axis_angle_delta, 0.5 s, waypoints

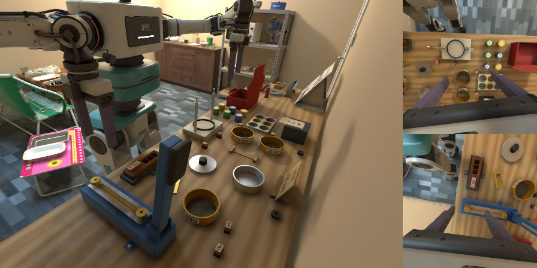R 239 -370 218, 0 0 -100, 99 -14 0, 90. L 458 224 296, 0 0 -100, 0 100 0, 128. Base. Camera 662 -696 524, -30 80 -52, 92 38 5

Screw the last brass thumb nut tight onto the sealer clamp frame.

done
